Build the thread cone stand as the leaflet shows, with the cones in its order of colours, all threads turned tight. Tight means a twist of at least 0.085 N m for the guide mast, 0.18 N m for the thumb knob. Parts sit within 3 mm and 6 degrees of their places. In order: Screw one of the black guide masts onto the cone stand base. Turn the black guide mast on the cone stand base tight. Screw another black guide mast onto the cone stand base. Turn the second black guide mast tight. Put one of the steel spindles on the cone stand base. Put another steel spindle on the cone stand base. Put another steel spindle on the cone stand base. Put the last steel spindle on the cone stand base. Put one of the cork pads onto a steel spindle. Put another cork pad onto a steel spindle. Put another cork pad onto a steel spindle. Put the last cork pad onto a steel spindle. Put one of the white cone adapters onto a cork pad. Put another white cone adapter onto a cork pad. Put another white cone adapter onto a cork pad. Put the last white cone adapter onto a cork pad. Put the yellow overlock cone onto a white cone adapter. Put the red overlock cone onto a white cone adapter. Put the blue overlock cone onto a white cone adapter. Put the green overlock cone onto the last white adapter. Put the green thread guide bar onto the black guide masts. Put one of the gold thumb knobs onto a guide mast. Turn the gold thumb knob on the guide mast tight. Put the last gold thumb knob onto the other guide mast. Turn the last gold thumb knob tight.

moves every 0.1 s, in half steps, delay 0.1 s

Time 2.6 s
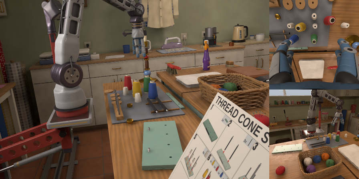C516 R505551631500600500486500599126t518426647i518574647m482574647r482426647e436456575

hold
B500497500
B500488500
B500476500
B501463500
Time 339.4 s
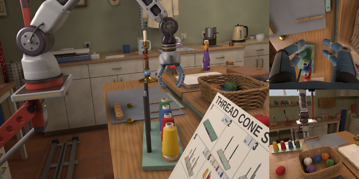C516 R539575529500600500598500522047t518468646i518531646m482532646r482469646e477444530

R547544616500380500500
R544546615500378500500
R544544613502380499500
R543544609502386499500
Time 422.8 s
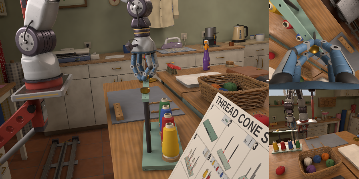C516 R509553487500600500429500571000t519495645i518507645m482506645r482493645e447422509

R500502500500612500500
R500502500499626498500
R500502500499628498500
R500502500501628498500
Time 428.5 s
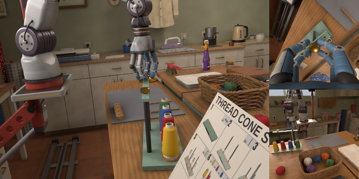C516 R509553487500600499553501585019t518482646i518517647m482517646r482483646e447422509

R500500500500376500500
R500500500500376500500
R500500500500374500500
R500500500500378500500
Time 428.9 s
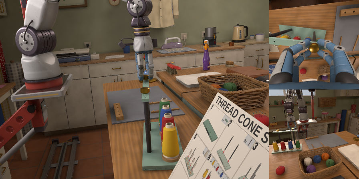C516 R508553487500600500460500591019t518482646i518517647m482517646r482483646e447422509

R500500500500396500500
R500500500500422500500
R500500500500456500500
R500500500500482500500
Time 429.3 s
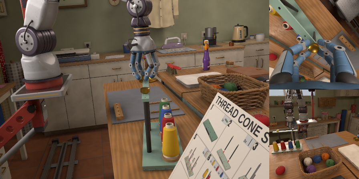C516 R509553487500600500417500555019t518482646i518517647m482517646r482483646e447422509

hold
hold
R500500500500504500500t500501500i500498500m500499500r500501500
R500500500500508500500t500505500i500495500m500496500r500505500
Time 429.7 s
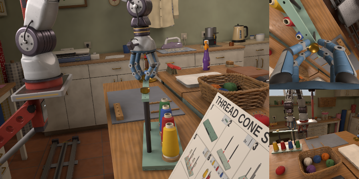C516 R509553487500600500416500554019t518482646i518517647m482517646r482483646e447422509

R500500500500512500500i500495500m500496500
R500500500500512500500t500505500i500495500m500496500r500505500
R500500500500510500500t500501500i500498500m500499500r500502500
R500500500500514500500t500506497i500491496m500491496r500510496
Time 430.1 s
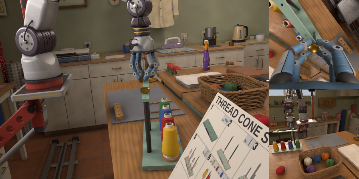C516 R509553487500600500420500560008t518488647i518512647m482514647r482487647e447422509

R500500500500534500500t500511495i500484493m500484493r500516493
R500500500500558500500t500506498i500491496m500490497r500510496
R500498500500586500500t500505499i500491497m500491497r500510496
R500498500500610500500t500505498i500491496m500490496r500511495
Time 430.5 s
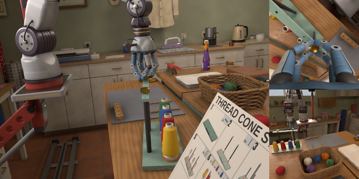C516 R509553487500600500441500580000t519492645i518507645m482509645r482491645e447422509

R500500500500622500500t500506498i500490496
R500500500500624500500t500505498i500491496m500491496r500510496
R500498500500626500500
R500498500500626500500i500492497m500492497
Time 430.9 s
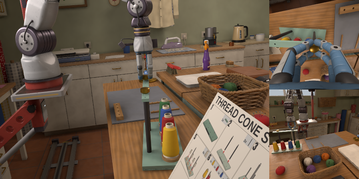C516 R509553487500600500519500598000t519493645i518507645m482508645r482491645e447422509

R499500498500626500500t499503499i500494498m500493498r500508497
R499500498499626498500t499502499i500495498m500495498r500507497
R500500500499626498500i500496498m500495498r500505498
R500500500500624500500t500501500i500497499m500496499r500504499
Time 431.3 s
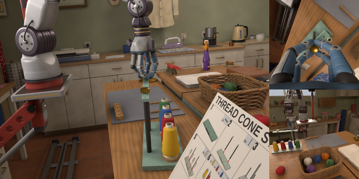C516 R509553487500600499592500538000t519493645i518507645m482509645r482491646e447422509

R500500500500624500500t500501500i500498499m500497499r500503499
R499500498500626500500t499500500
R499500498500626500500t499500500i500499499m500498499r500503499
R499500498502626499500t500499500i500499500m500499500r500502499
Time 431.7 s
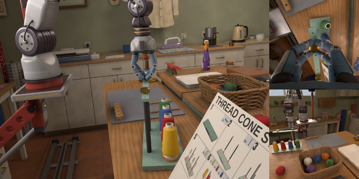C516 R509553487499600500593501464000t519492645i518508646m482509646r482491646e447422509

R498500501499626498500i500500501
R498500501499626498500
R498500501500624500500i500499499
R499500498502624499500i500499499
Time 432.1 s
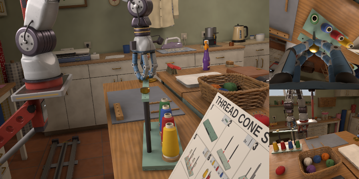C516 R509553487500600500533500406001t519491645i518508646m482510646r482490646e447422509

R500500500500626500500
R498500501500626500500t499501500m500498499r500503499
R498500501500626500500i500498499m500497499r500504499
R500500500500626500500
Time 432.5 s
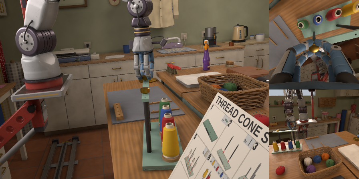C516 R509553487500600501450500414000t519491646i518508646m482509646r482490646e447422509

R500500500500626500500
R500500500499622498500i500499500m500499500r500503499
R500500500499604498500i500501500r500502499
R500500500500578500500t500499500
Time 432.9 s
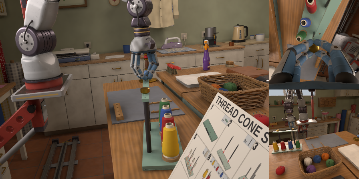C516 R509553487501600500402501481000t519491646i518508646m482509646r482490646e447422509

R500500500500544500500m500499500r500501499
R500500500500518500500m500500499
Rr500502499
Rt500502500i500498500m500497499r500504499
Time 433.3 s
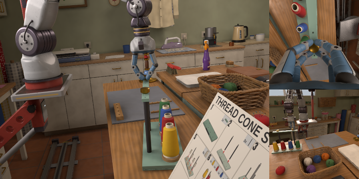C516 R509553487501600500400501508001t519491646i518508646m482510646r482490646e447422509

Ri500497499m500496499r500505498
R500500500500498500500t500501500i500498500m500497500r500504499
R500500500500494500500t499496500i500503500m500502500r500499499
R500500500500490500500t499492501i500508501m500507501r500494501
R500500500500490500500t499491501i500509501m500508501r500493501
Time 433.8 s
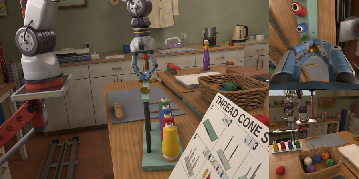C516 R509553487501600500400501505006t518488646i518510646m482511646r482489646e447422509

R498500501500490500500t500493501i500509501m500508501r500493501
R498500501500490500500t500497500
R500500500500478500500i500502500m500501500r500498500
R500500500500456500500
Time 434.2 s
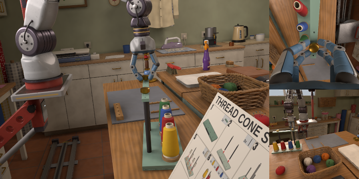C516 R508553487501600500400501495020t518482647i518518647m482518647r482482647e447422509

R500500500500426500500i500499500
R500500500500400500500
R500500500500382500500
R500500500500376500500
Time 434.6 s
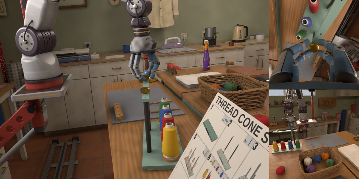C516 R509553488500600501422501437020t518482647i518517647m482518647r482482647e447422509

R500500500498374501500
R499500498498376501500
R500500500500376500500
R500500500500376500500
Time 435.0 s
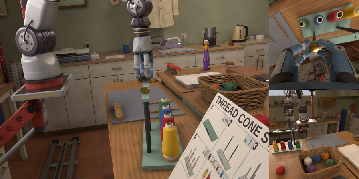C516 R508553487500600500497500400019t518482647i518517647m482518647r482482647e447422509

R502500499500374500500
R500500500498374501500
R500500500500374500500
R500500500500374500500
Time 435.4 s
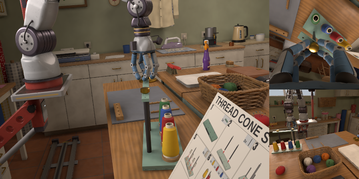C516 R508553487500600500575500434019t518482647i518517647m482518647r482482647e447422509

R500500500501376502500
R500500500498376501500
R500500500498374501500
R500500500500374500500
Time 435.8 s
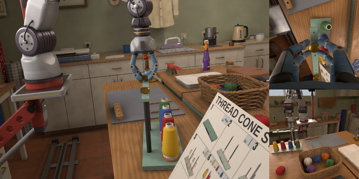C516 R508553487500600499599500514019t518482647i518517647m482518647r482482647e447422509

R500500500501374502500
R500500500500376500500
R500500500500376500500
R500500500498374501500
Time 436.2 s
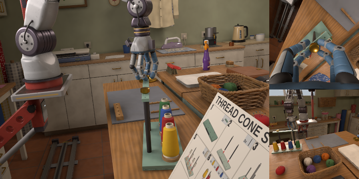C516 R508553487500600500553500585019t518482647i518517647m482518647r482482647e447422509

R500500500498374501500
R500500500500374500500
R500500500500376500500
R500500500500376500500
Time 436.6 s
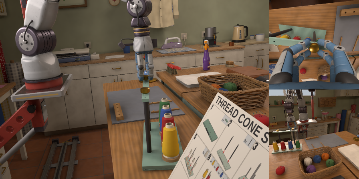C516 R509553487501600500470500595019t518482647i518517647m482518647r482482647e447422509

R500500500498386501500
R500500500498406501500
R500500500500438500500
R500500500500470500500
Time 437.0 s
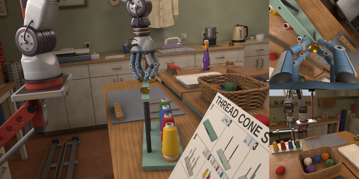C516 R509553487501600500418501557019t518482647i518517647m482518647r482482647e447422509

hold
hold
hold
R500500500500504500500t500502500i500498500m500498500r500503500
R500500500500508500500t500505500i500495500m500495500r500506500
